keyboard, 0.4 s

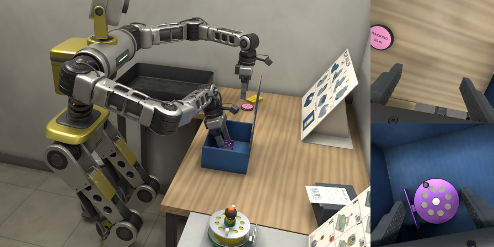R 169 754 1254, 36 93 -9, -24 0 -97, 81. L 260 646 1482, 1 100 -2, -24 -2 -97, 84. Base. Camera 775, 1 47 88, 100 -3 0

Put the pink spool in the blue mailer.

R> a1 r73 s2 L> d27 f20 w74 i1
